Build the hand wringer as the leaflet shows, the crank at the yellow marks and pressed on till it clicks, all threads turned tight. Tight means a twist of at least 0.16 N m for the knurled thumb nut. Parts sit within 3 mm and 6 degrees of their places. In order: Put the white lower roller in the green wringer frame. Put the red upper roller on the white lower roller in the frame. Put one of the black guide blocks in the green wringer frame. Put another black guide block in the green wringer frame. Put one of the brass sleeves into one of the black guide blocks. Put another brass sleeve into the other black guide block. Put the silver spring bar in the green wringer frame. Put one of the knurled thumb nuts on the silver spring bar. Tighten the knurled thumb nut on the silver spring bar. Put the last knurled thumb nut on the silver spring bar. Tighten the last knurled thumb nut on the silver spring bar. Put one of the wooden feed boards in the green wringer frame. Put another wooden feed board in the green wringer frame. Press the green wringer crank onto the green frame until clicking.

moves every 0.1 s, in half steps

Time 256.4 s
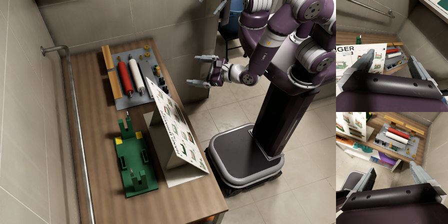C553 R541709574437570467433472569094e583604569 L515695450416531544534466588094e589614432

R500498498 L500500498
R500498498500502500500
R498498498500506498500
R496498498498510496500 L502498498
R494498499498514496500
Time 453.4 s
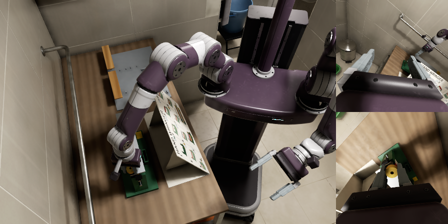C553 R458742365500600500402500521030e494639403 L562707337416532456447466578094e620627392

R502496501499582502500
R501496502499540502500
hold
hold
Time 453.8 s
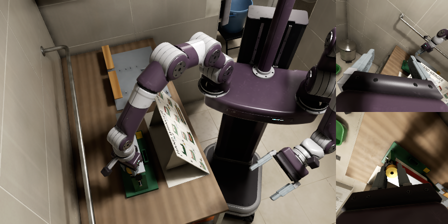C553 R457742364500600500412500547030e494639403 L562707337416532456447466578094e620627392

R504496501499500502511
hold
hold
R501496502502500501500
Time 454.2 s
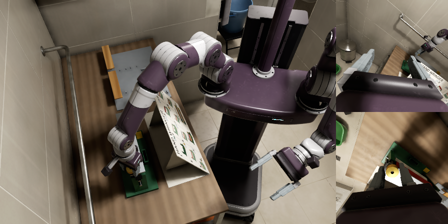C553 R458741364500600500412500547041e495639403 L562707337416531456447466578094e620627392

R501498502502494501500
R501498502500456500500
R503498503501416498500
R501498502501396498500
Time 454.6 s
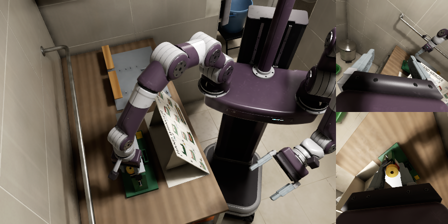C553 R458741365500600500400500509041e495639403 L562707337416532456447466578094e620627392

R502498501501394498500
R502498501499394498500
R502498501499394498500
R501498502501394498500
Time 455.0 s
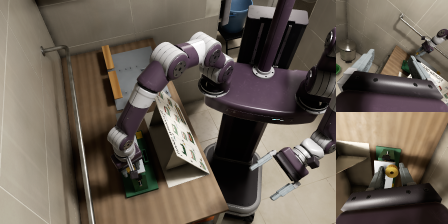C553 R457741364500600500423500436041e494639403 L562707337416531456447466578094e620627392

R503496503501392498500
R504496501501392498500
R502498501501394498500
R502498501501394498500
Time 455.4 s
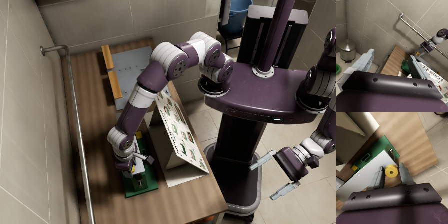C553 R458741364500600500491500400041e494639403 L562707337416531456447466578094e620627392

R501498502501394498500
R501498502501394498500
R503498503501392498500
R503498503501392498500
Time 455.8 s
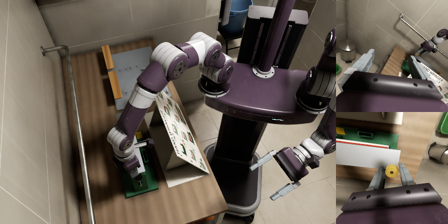C553 R458741365500600500565500424041e494639403 L562707337416531456447466578094e620627392

R501498502501394498500
R502498501501394498500
R502496501501394498500
R503496503501394498500
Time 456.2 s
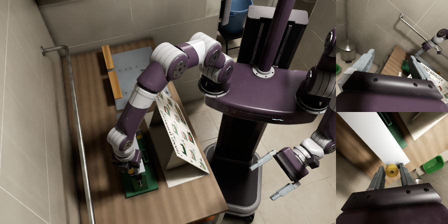C553 R458741364500600500600500491041e494639402 L562707337416532456447466578094e620627392

R503498503499394498500
R501498502499392498500
R502498501500392500500
R502498501500394500500
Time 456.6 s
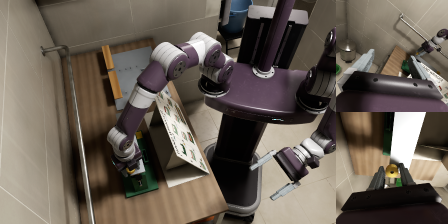C553 R458741365500600500576500564041e494639403 L562707337416532456447466578094e620627392

R502498501501394498500
R501496502501394498500
R501498502501392498500
R503498503501392498500
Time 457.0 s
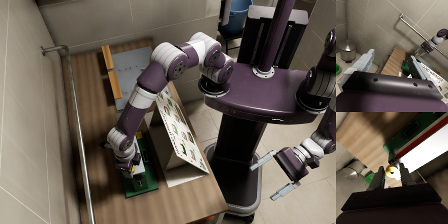C553 R458741365500600501509499600041e494639402 L562707337416531456447466578094e620627392

R502498501498400499500
R502498501498438499500
R501498502500476500500
hold
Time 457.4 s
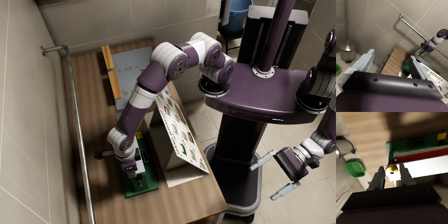C553 R457741365500600500470500595041e494639402 L562707337416531456447466578094e620627392

hold
R504496501500502500481
hold
hold
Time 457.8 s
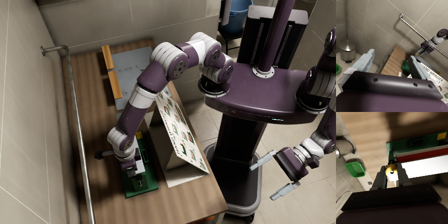C553 R458741365500600500471500596030e494639403 L562707337416532456447466578094e620627392

hold
R502498501500508500500
R502498501499544502500
R502498501499582502500
R504498501499602502500
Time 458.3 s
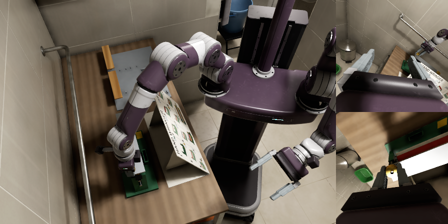C553 R457741365500600500502500600029e494639403 L562707338416531456447466578094e620627392

R504498501501606502504
R504498501501606502500
R504498501501606502500
R504498501501608502500
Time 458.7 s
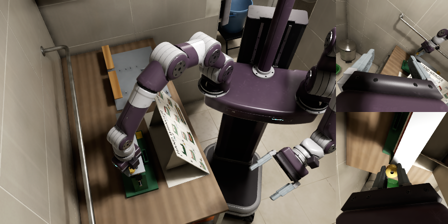C553 R457741365500600500571500570029e494639403 L562707337416532456447466578094e620627392

R504496501501608502500
R502496501501606502500
R502496501499606502500
R502496501499606502500
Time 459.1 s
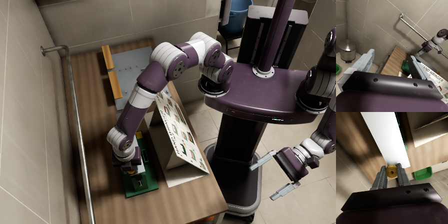C553 R458741365501600500600499499029e494639403 L562707337416532456447466578094e620627392

R502496501499606504500
R502496501501608504500
R502496501501606504500
R502496501501608504500
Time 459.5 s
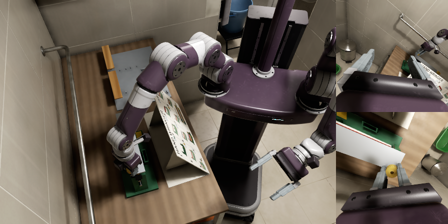C553 R458741365501600500570499429029e494639403 L562707337416532456447466578094e620627392

R502496501501608504500
R502496501501608504500
R502496501501606504500
R502496501501606504500
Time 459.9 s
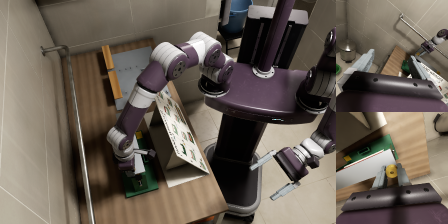C553 R458741365501600500499500400029e494639403 L562707337416532456447466578094e620627392

R502496501501606504500
R502496501501606502500
R502496501501608502500
R501496502501608502500
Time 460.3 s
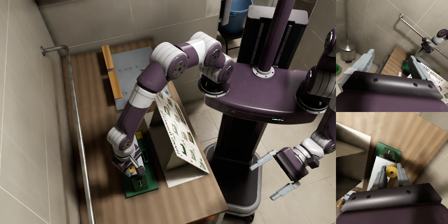C553 R458742365501600500428500430029e494639403 L562707337416532456447466578094e620627392

R501496502501608504500
R501496502501608504500
R501496502501606502500
R501496502499606502500
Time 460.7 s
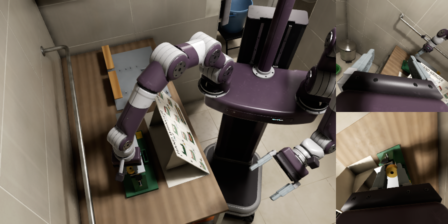C553 R458742364501600500400501501029e494640403 L562707337416532456447466578094e620627392

R501496502501600504500
R502496501501564504500
hold
R502496501499504502500
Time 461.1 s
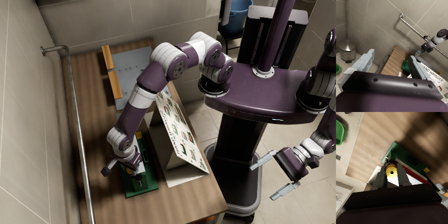C553 R458742365501600500412501547029e494640403 L562707337416532456447466578094e620627392

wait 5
R502494501
hold
hold
R502494501499500502512
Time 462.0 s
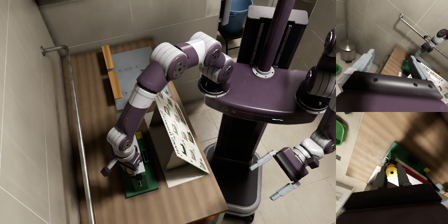C553 R458742365501600500412501547029e494640403 L562707337416532456447466578094e620627392

hold
hold
hold
R503500503500476500500
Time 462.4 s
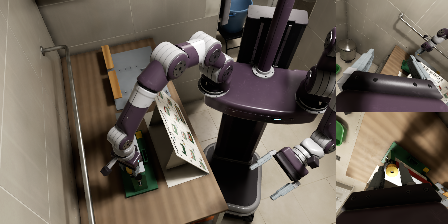C553 R458741364500600500411500546041e495639403 L562707337416531456447466578094e620627392

R503498503500434500500
R503498503501404498500
R501498502501396498500
R502498501501394498500
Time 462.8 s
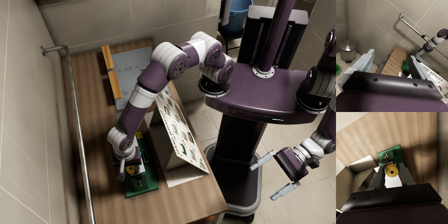C553 R458741364500600500402500480041e495639403 L562707337416531456447466578094e620627392

R502498501501392498500
R502498501501394498500
R501498502501394498500
R503498503501394498500
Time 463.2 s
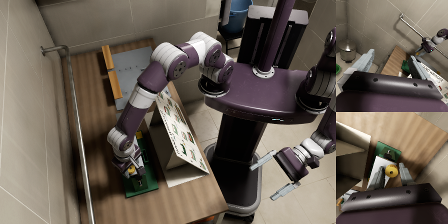C553 R458741364500600500445500417041e494639403 L562707337416532456447466578094e620627392

R503496503499392498500
R502496501499392498500
R501498502501394498500
R501498502501394498500
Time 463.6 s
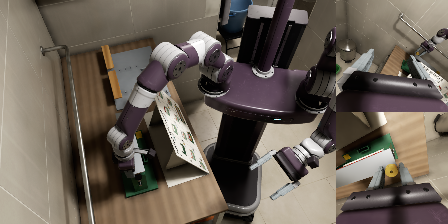C553 R458741364500600500520500402041e494639403 L562707337416531456447466578094e620627392

R502498501501392498500
R502498501501392498500
R504498501501392498500
R503496503500394500500
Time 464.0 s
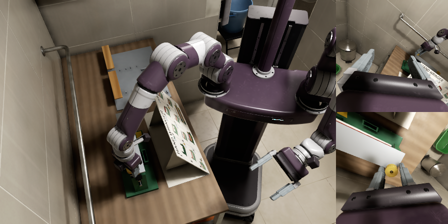C553 R458741364501600500584500446041e494639402 L562707337416532456447466578094e620627392

R501496502498394499500
R501498502501394498500
R501498502501394498500
R502498501501394498500
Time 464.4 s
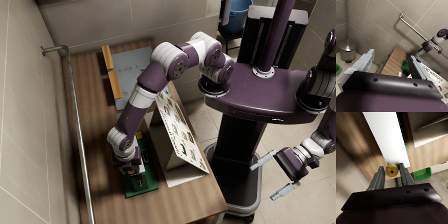C553 R458741364500600500598500520041e494639403 L562707337416532456447466578094e620627392

R502498501501394498500
R504498501501392498500
R501496502500392500500
R501496502498392499500
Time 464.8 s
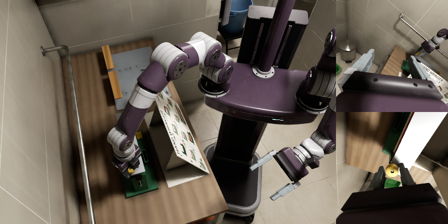C553 R457741364500600500555500584041e494639403 L562707337416532456447466578094e620627392

R503498503501394498500
R502498501501394498500
R502498501501394498500
R501498502501416498500
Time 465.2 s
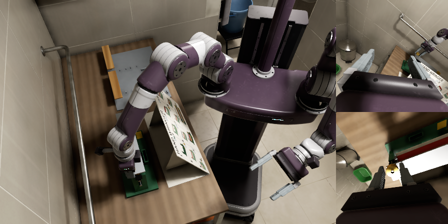C553 R458741364500600501481499598041e494639402 L562707337416532456447466578094e620627392

R503498503500458500500
hold
hold
R502498501498500499500
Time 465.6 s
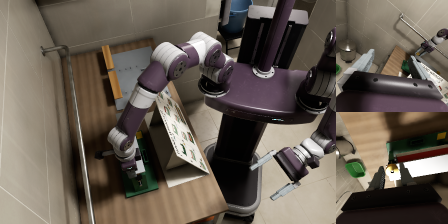C553 R458741364500600500471500596041e495639402 L562707337416531456447466578094e620627392

hold
R501498502500500500500
R501498502500500500481
hold
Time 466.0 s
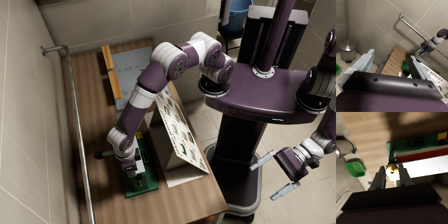C553 R458741365500600500471500596029e494639403 L562707337416531456447466578094e620627392

hold
hold
R502496501499524502500
R502496501499566502500
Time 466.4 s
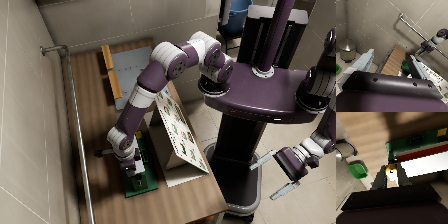C553 R458741365500600500483500599029e494639403 L562707337416532456447466578094e620627392

R502496501499596502504
R502496501501606502500
R502496501501606502500
R502496501501606502500
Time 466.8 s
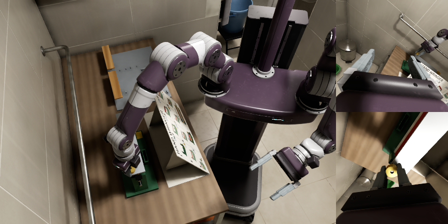C553 R458741365501600500556500583029e494639403 L562707337416531456447466578094e620627392

R502496501501608502500
R502496501501608502500
R502496501501608502500
R502496501501606502500
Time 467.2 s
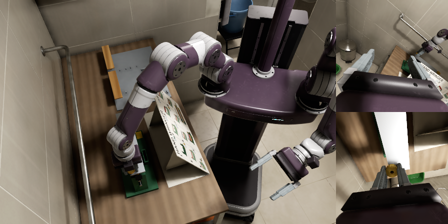C553 R458741365501600500598499518029e494639403 L562707337416532456447466578094e620627392

R502496501501606504500
R502496501501606504500
R502496501499608504500
R502496501499608504500
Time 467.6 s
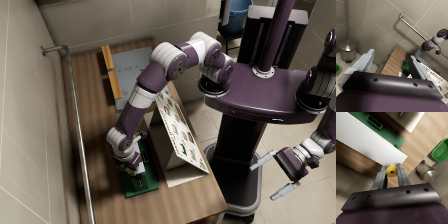C553 R458741365501600500582499443029e494639403 L562707337416532456447466578094e620627392

R502496501499606504500
R502496501501606504500
R502496501501606504500
R502496501501606504500
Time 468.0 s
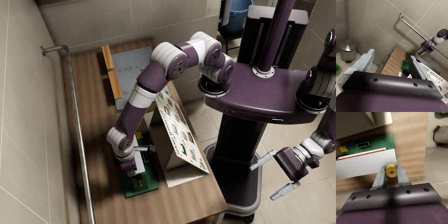C553 R458741365501600500518499402029e494639403 L562707337416532456447466578094e620627392

R502496501501606504500
R502496501501608502500
R502496501501608502500
R502496501501608502500
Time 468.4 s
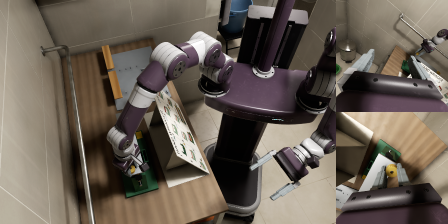C553 R458741365501600499443500418029e494640403 L562707337416532456447466578094e620627392

R502496501501606504500
R502496501501606504500
R502496501501606502500
R502496501499606502500
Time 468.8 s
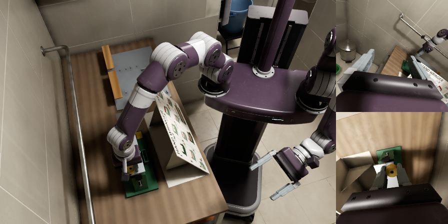C553 R458741365501600500402501482029e494640403 L562707337416532456447466578094e620627392

R502496501499606504500
R502494501501608504500
R502494501501584504500
R502494501501542502500
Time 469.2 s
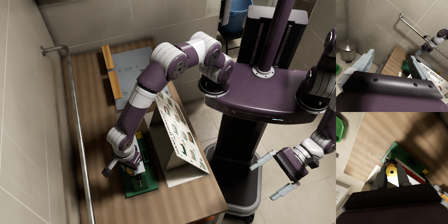C553 R458741365501600500411501546029e494640403 L562707337416532456447466578094e620627392

hold
hold
R502494501499500502512
hold
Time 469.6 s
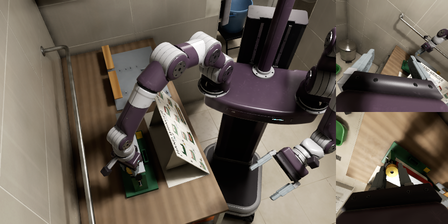C553 R457741364500600499412501548041e494640403 L562707337416532456447466578094e620627392

hold
hold
R503500503502492501500
R503500503500456500500
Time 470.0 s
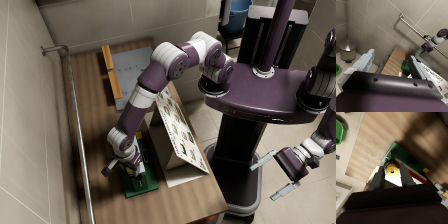C553 R458741364500600500409500542041e495639403 L562707337416532456447466578094e620627392

R502498501500416500500
R501498502501398498500
R501498502501394498500
R501498502501394498500
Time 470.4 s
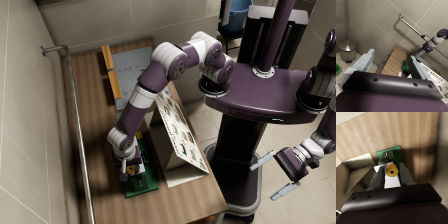C553 R458741364500600500405500470041e495639403 L562707337416531456447466578094e620627392

R502498501501392498500
R504498501501392498500
R504496501499394498500
R501496502499394498500
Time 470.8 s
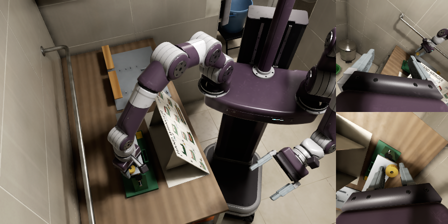C553 R458741364500600499454500411041e495639403 L562707337416531456447466578094e620627392

R501498502501394498500
R501498502501394498500
R502498501501392498500
R502498501501392498500
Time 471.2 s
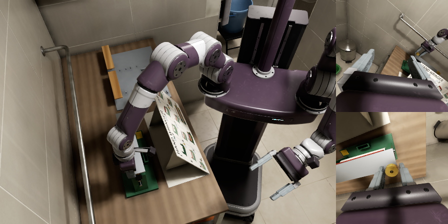C553 R458741364500600500530500405041e494639403 L562707337416532456447466578094e620627392

R504498501501392498500
R503496503501394498500
R501496502500394500500
R501498502500392500500
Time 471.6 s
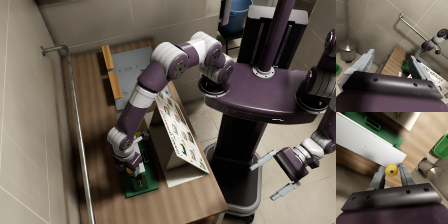C553 R458741364500600500589500454041e495639403 L562707337416531456447466578094e620627392

R502498501501392498500
R502498501501394498500
R501498502501394498500
R503498503501394498500
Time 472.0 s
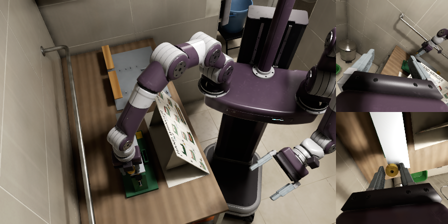C553 R458741364500600500595500530041e494639403 L562707337416532456447466578094e620627392

R501496502501394498500
R502496501501394498500
R502498501498392499500
R502498501498392499500
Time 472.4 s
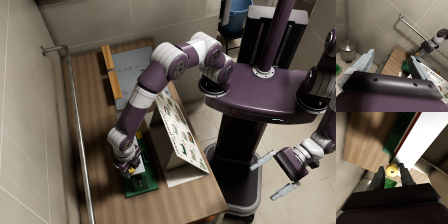C553 R458741364500600500546500589041e494639403 L562707337416532456447466578094e620627392

R501496502501394498500
R503498503501394498500
R504498501501400498500
R502498501500436500500
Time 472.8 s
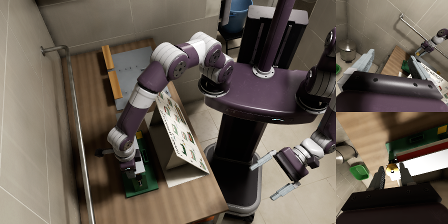C553 R458741364500600501475499597041e495639402 L562707337416532456447466578094e620627392

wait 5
R501498502
hold
hold
hold
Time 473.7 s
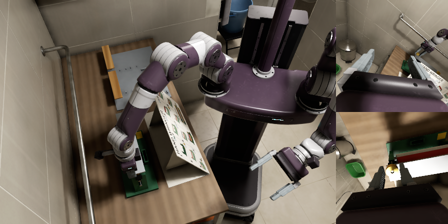C553 R458741364500600500472500596041e495639403 L562707337416532456447466578094e620627392

R503498503500498500481
hold
hold
hold
